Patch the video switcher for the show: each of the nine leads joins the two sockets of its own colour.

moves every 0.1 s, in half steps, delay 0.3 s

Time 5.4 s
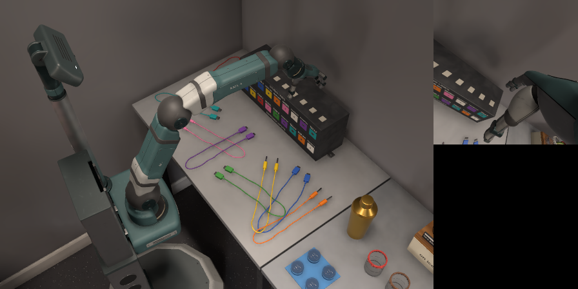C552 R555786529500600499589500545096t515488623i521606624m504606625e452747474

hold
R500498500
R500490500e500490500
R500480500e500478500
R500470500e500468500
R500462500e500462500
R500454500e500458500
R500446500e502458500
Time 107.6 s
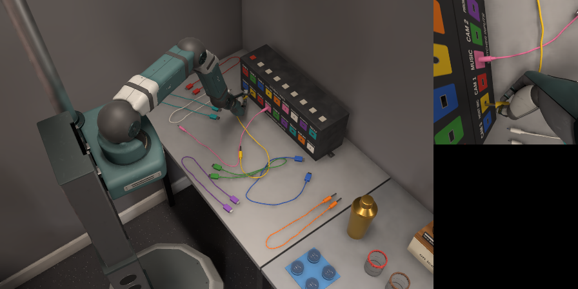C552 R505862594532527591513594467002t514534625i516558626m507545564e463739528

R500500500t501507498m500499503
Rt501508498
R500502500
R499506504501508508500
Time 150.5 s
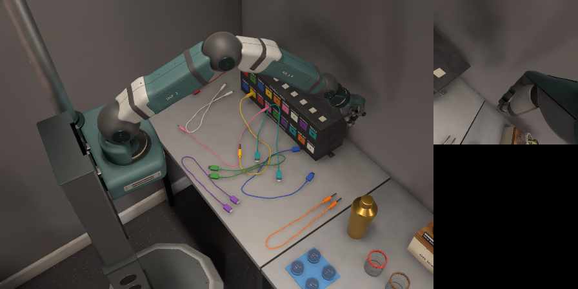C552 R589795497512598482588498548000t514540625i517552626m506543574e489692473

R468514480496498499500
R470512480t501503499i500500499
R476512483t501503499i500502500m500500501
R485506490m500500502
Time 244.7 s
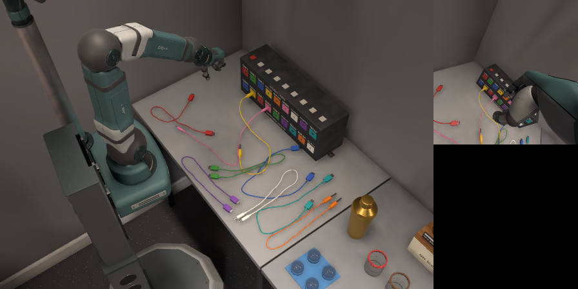C552 R478778544495599511571496570024t515520624i515574625m507543575e419677458

R500544500e500544500
R500542500e498542498
R500544498e500542500
R500540500e498542498
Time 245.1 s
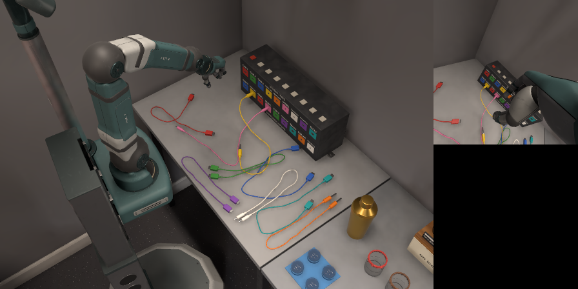C552 R478788545495599511571496570024t515520624i515574625m507543575e419687459

R500542500e500542500
R500540500e498542498
R500542500e500542500
R500540500e498542498
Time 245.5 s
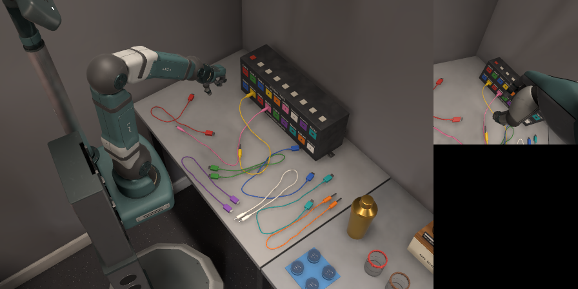C552 R478797545495599511571496570024t515520624i515574625m507543575e419696458

R500534500e497542496
R500524500e495536493
R500514498e497522496
hold
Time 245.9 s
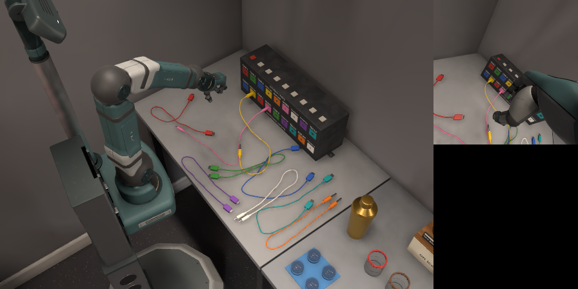C552 R478805545495599511571496570024t515520624i515574625m507543575e418705458

hold
hold
hold
B500500499
B499500494
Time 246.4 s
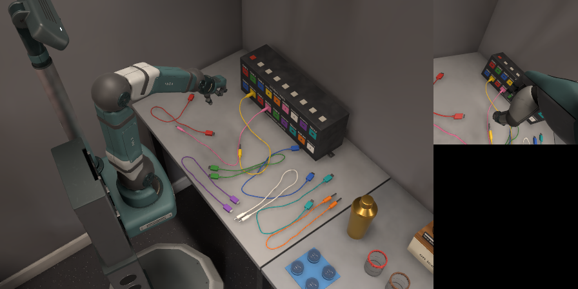C552 R478807544495599511571496570024t515520624i515574625m507543575e418708457

B497500487
R500500500 B494500479
B493500471
B491500463
B490500456
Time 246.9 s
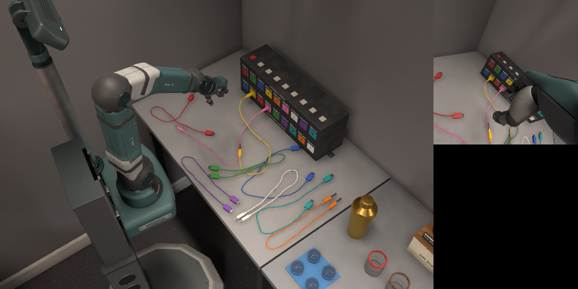C552 R480807542495599511573496568024t515520624i515574625m507543575e417708456

R502500498 B488501450
B486501444
B485501439
B484501434
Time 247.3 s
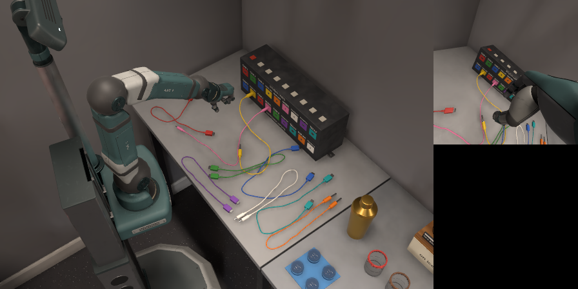C552 R486807533496599511579496561024t515520624i515574625m507543575e415708454

B483501429
B481501426
B481501422
B480501419
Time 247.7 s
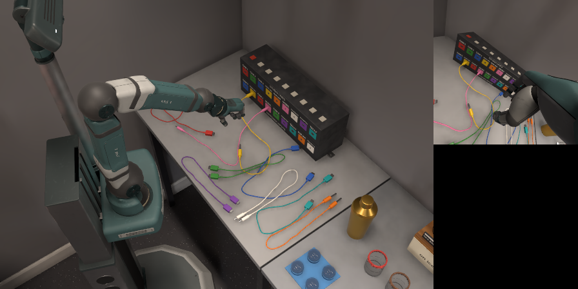C552 R494807514499599512589496545024t515520624i515574625m507543575e410708449

B480502417
R500500498 B479502416
B480502416
B480502417
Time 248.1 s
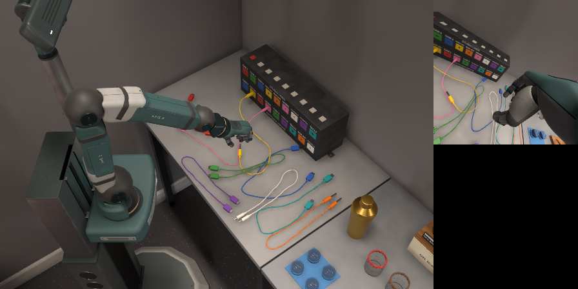C552 R499807485502599512598496520024t515520624i515574625m507543575e400708444

B480502418
B480502420
B481502423
B482502426
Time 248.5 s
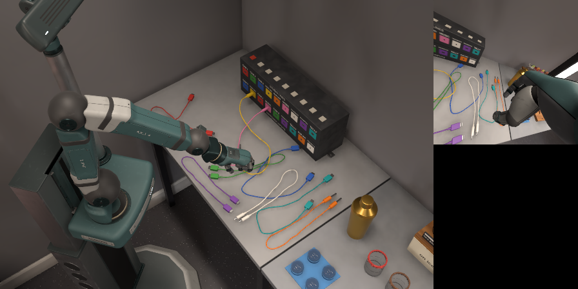C552 R497807460504599511600496498024t515520624i515574625m507543575e393708442

B482501430
B483501434
B485501439
B487501443
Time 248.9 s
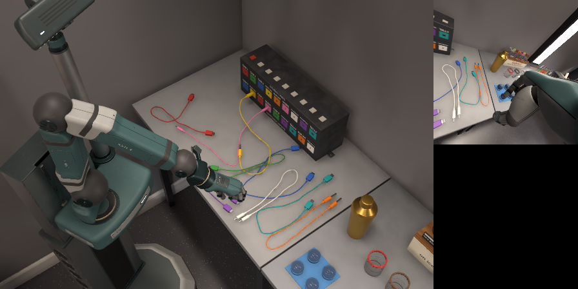C552 R488807432507599509596496472024t515520624i515574625m507543575e381708443

B488501450
R500502500 B490501457
R500500502 B491501465
B493501472
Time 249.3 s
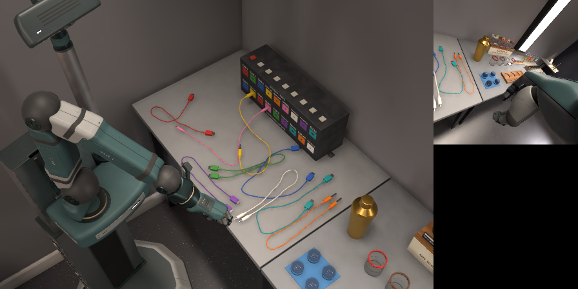C552 R478807415509599508589496455024t515520624i515574625m507543575e375708444

B495501478
B497501486
R500500500
B506501499
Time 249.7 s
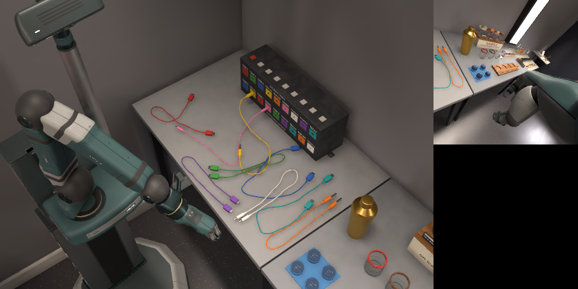C552 R470807407509599507585496447024t515520624i515574625m507543575e372708446

B517501500
R502502496500500500500 B529500497
B540500494
B549500495
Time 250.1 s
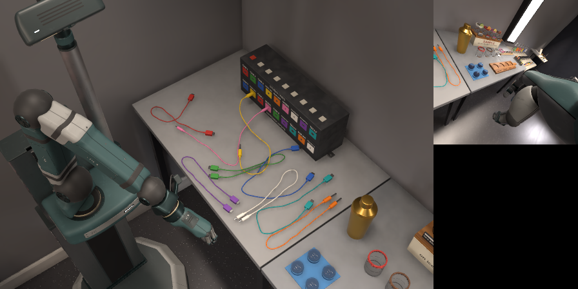C552 R470806406510599507584496446024t515520624i515574625m507543575e373708444

B557500497
B562500496
B565500497
B565499497
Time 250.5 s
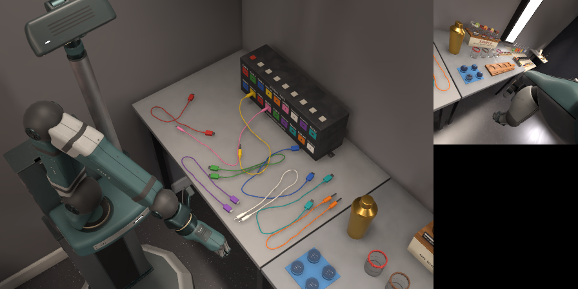C552 R480807393510599507584496446024t515520624i515574625m507543575e382708433

R500500500 B562499497
B557499498
B549499500
B540499500
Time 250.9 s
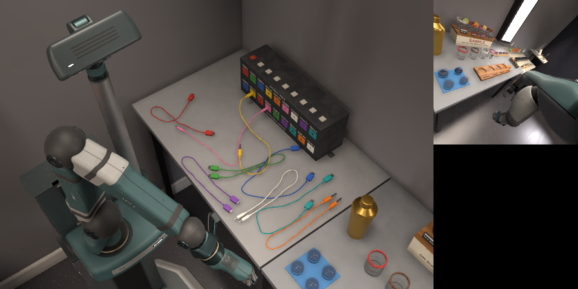C552 R500807369510599507584496445024t515520624i515574625m507543575e404708407

B529499501
B517500501
B506500503
B501500507
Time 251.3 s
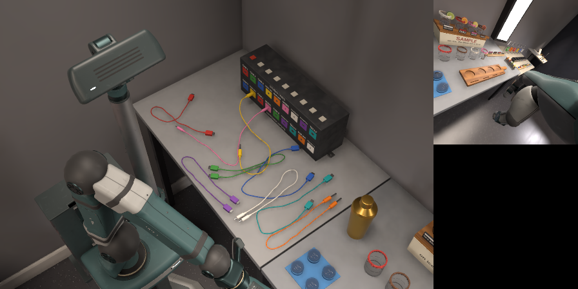C552 R513807353509599507584496445024t515520624i515574625m507543575e416708393

B501500514
B503500522
B504500529
R500500502 B505500535
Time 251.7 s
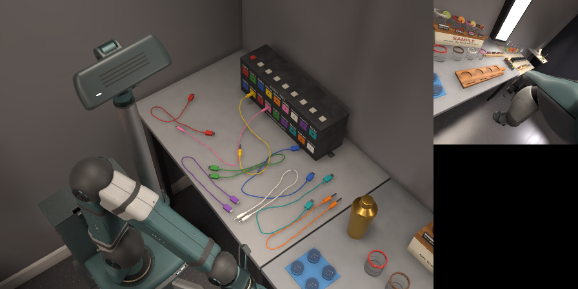C552 R515807352510599507584496446024t515520624i515574625m507543575e417708391

B506500541
B508500547
R502500500 B509500554
R502500500 B510500559
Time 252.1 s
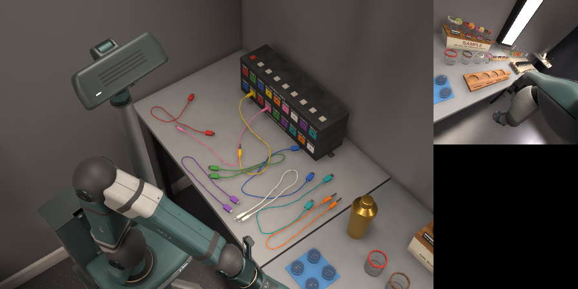C552 R520807361509599508589496454024t515520624i515574625m507543575e419708391

B510500564
B511500569
B511500573
B512500576
